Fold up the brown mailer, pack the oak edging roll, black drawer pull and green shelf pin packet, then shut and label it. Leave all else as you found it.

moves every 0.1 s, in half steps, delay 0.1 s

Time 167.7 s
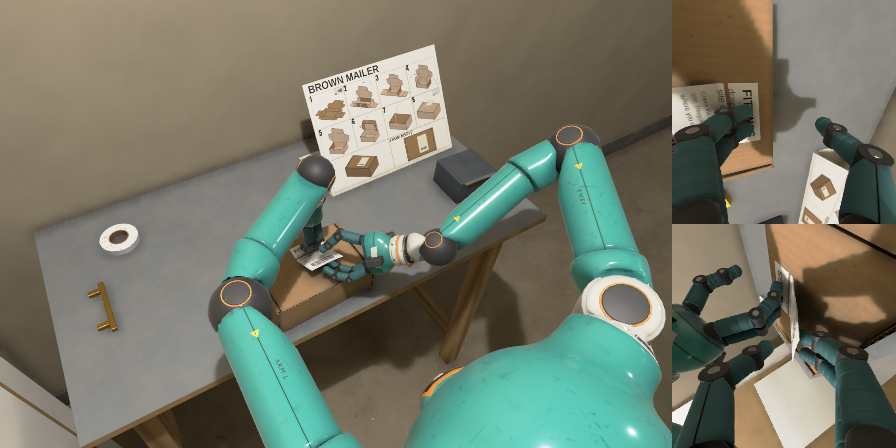C548 R496701410411540521529586459023t500480645i512519647m488522647e608640426 L479704434482594529449466579070t500544645i512458647m488458647e466653347

R512496500 Li500493500
R522494497
R530490497 Li500494501
R536490503 L500518498
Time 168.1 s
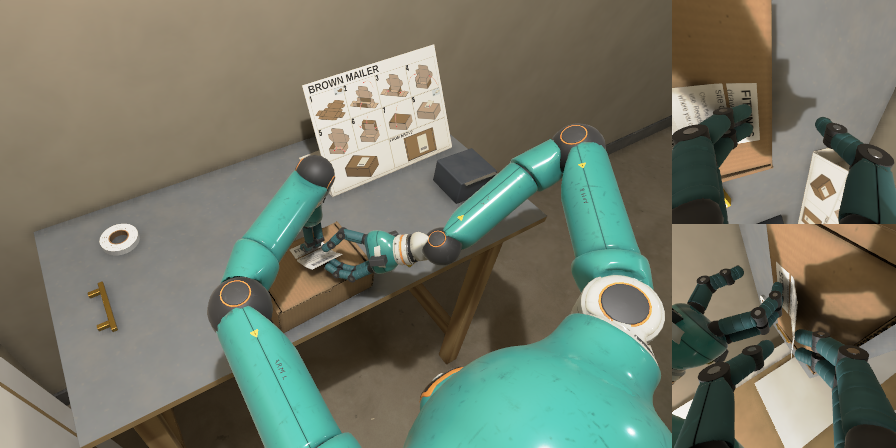C548 R500699409411540521529587459022t500480645i512519646m488520647e612639425 L479704434482594529449466579070t500544645i512457646m488457646e466653346

R544492511i500501500 L500518496
R559494526500500498500 L501516482
R575492544498504494500 L503514464
R582492554496508486500 L506514450
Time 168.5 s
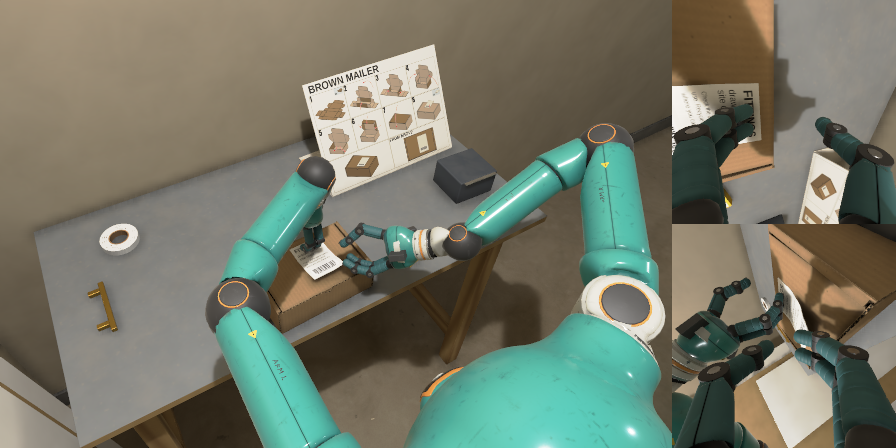C548 R511697413411541521530586459022t500480645i512519646m488519647e629637421 L479704432481594530449465579069t500544645i512459647m488458646e463653344

R580492562493512478500 L512514442i500492501
R576492564491514476500 L518514441
R570492562491516476500e547456459 L524514445i500491500
R566492558491514476500e535460463 L531514453
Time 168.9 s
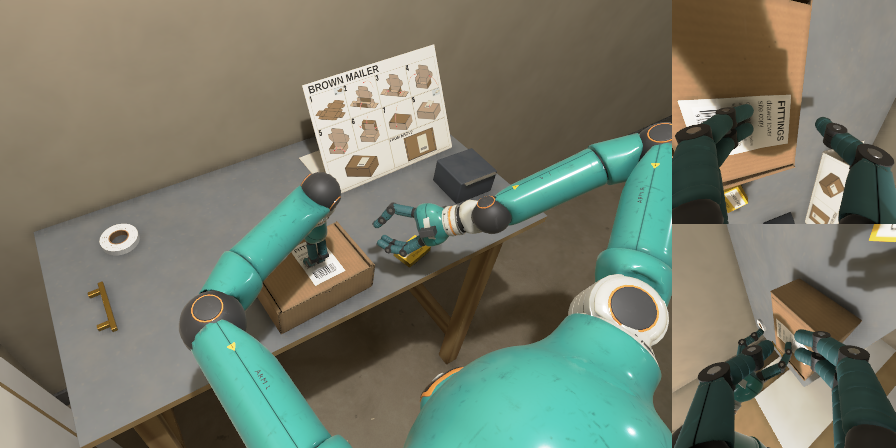C548 R529695427421555527538579452022t500480645i512520646m488519647e643628411 L483704420481593530449464578069t500544645i512459647m488457646e455653339

R562492554491514478500e533480469 L533512461498500500500
R553494546493512480500e531502479 L535512475i500491500m500492501
R535500529496508486500e520510489 L538512497
R516502514 L535512521
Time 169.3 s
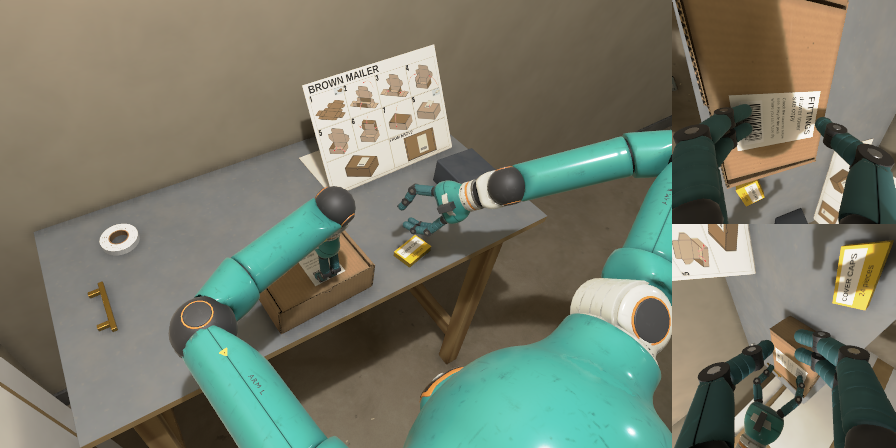C548 R542694438433567531544570444022t500480645i512520646m488519647e650627406 L490704414481594530449465578072t500544645i512455647m488455647e456653339

R506500506498500496500 L513512538m500494500
L492512550i500496500m500495500
R498502502 L474512557i500500501m500499500
L464514557i500503501m500503501
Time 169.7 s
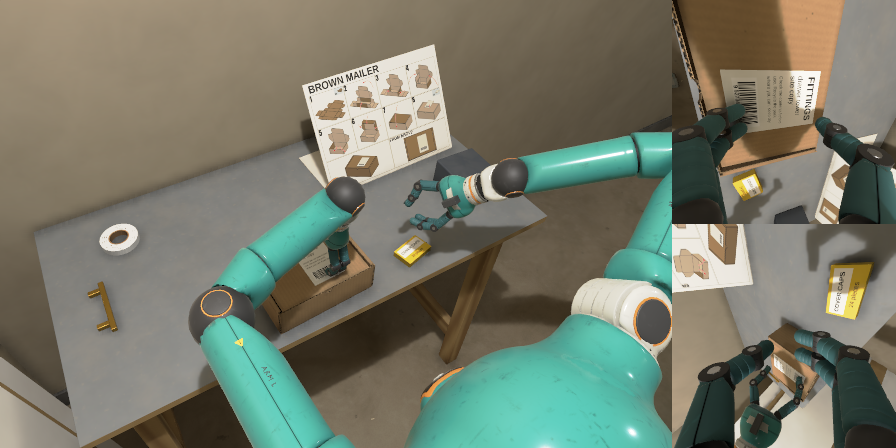C548 R544694439434569530546568443022t500480645i512520646m488519647e650627406 L492704422482594528449467579079t500544645i512448646m488448646e462653344

L460514557i500506501m500506501
L460512555i500508501m500506501
L455514543i500509501m500507500
L453512527i500509501m500506500
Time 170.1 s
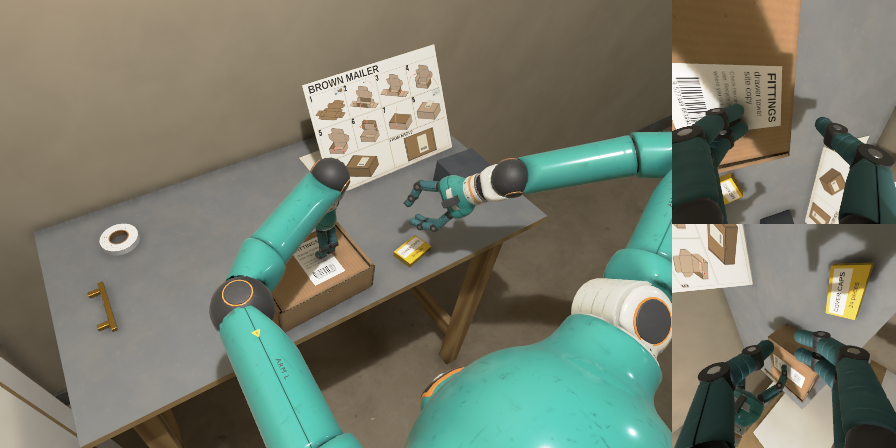C548 R543694439434569530546568443022t500480645i512520646m488519647e650627406 L484704433483595527448468579075t500544645i512452646m488453647e468653348

L450506504i500507500m500505500
L449496484m500504500
L455478467
L463464455i500499500m500500501
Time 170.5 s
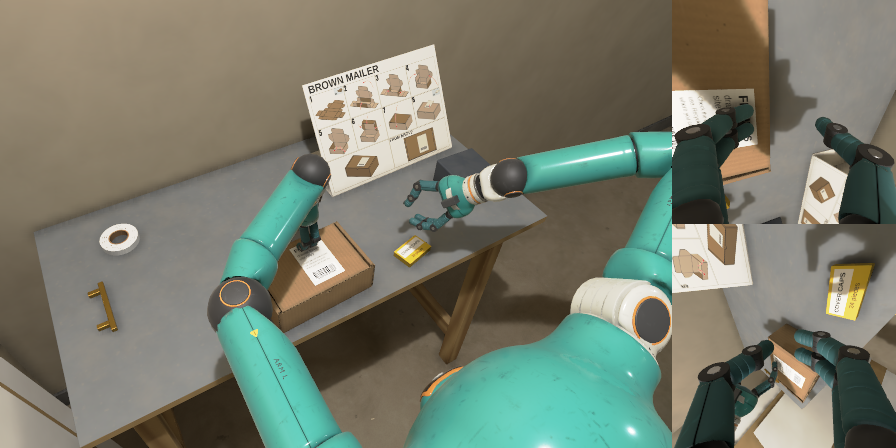C548 R543694439434569530546568443022t500480645i512520646m488519647e650627406 L474703432482594529449466579068t500544645i512460647m488459647e462652344

L460464435i500498500m500498500
L453472415i500497500
L449476404
L449478398
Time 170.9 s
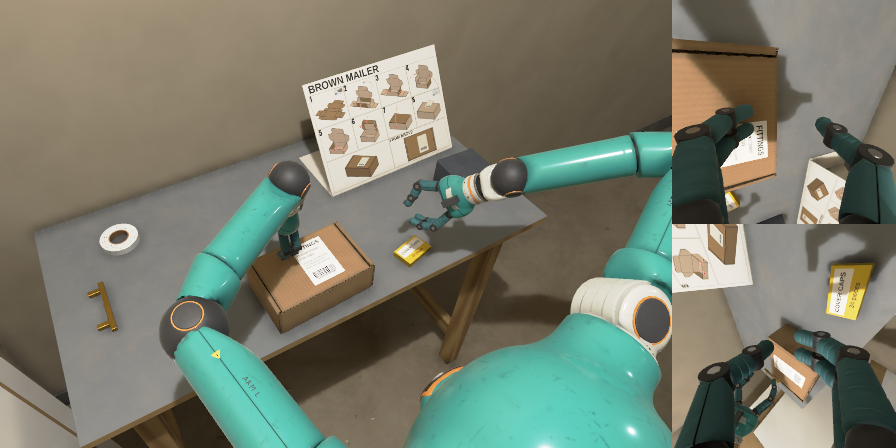C548 R543694439434569530546568443022t500480645i512520646m488519647e650627406 L465696417481593530449464578070t500544645i512458647m488457647e446649328

L449476398
L449478398
L449478400
L451480405
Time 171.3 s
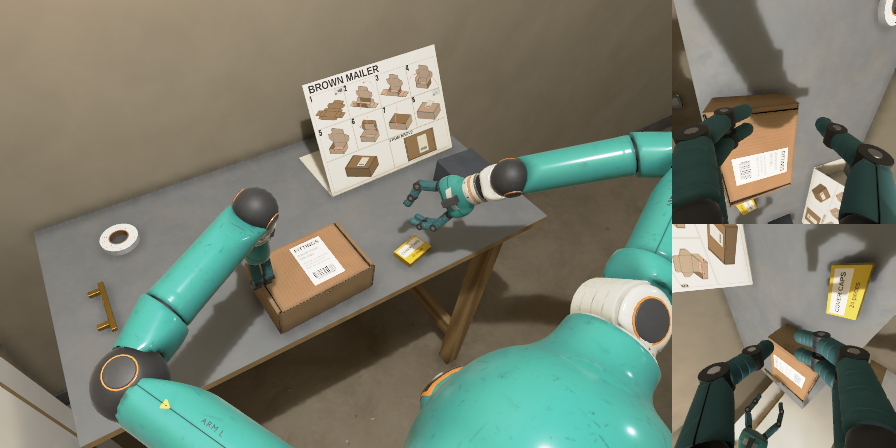C548 R543694439434569530546568443022t500480645i512520646m488519647e650627406 L454690394480593530449464578070t500544645i512457647m488457647e433646307

L460482423
L472486443
L487494470
hold
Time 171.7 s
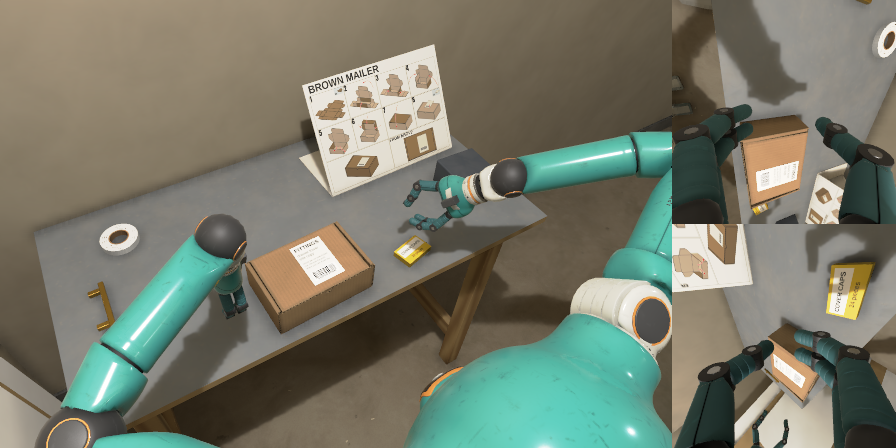C548 R543694439434569530546568443022t500480645i512520646m488519647e650627406 L446687379480593530449464578070t500544645i512457647m488457647e430644293

hold
hold
hold
hold
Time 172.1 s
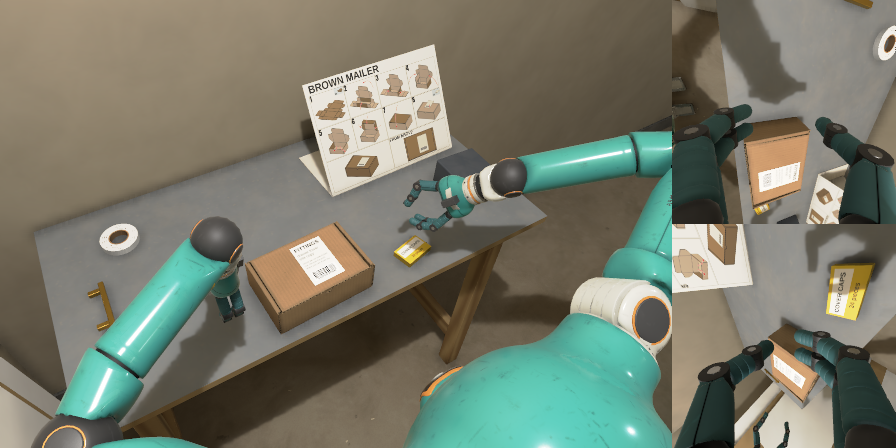C548 R543694439434569530546568443022t500480645i512520646m488519647e650627406 L446687378481593530449465579070t500544645i512457647m488457647e430644293

hold
hold
hold
hold
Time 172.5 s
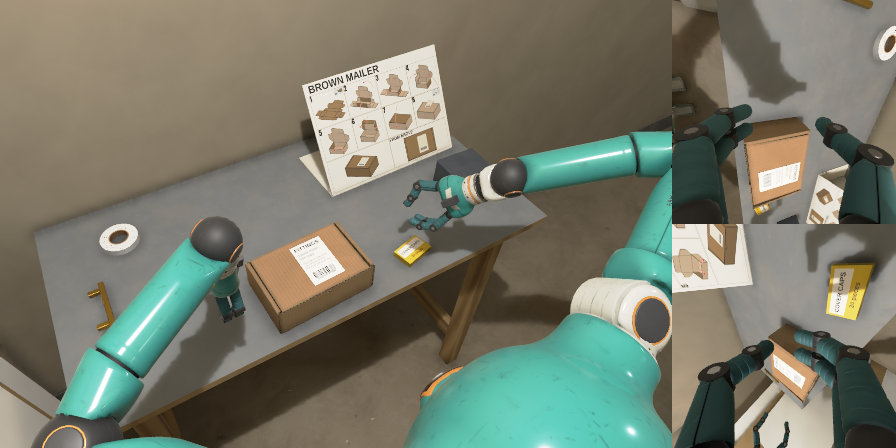C548 R543694439434569530546568443022t500480645i512520646m488519647e650627406 L446687379481594530449465579070t500544645i512457647m488457647e430644293

hold
hold
hold
hold
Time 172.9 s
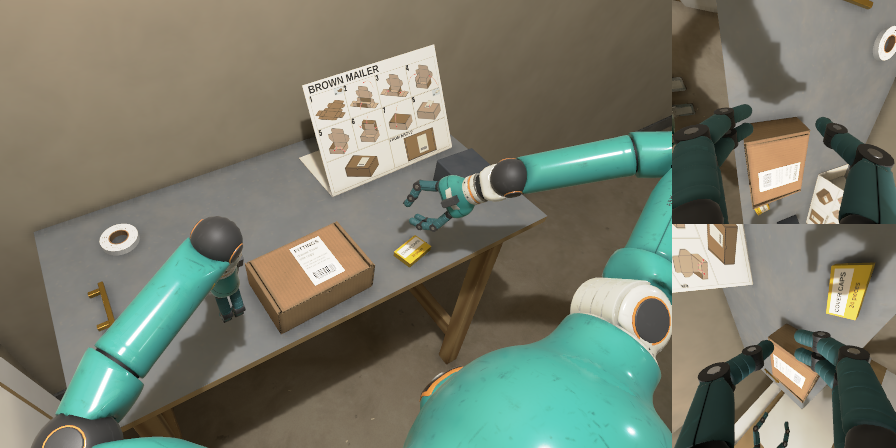C548 R543694439434569530546568443022t500480645i512520646m488519647e650627406 L446687378481594530449465579070t500544645i512457647m488457647e430644293

done
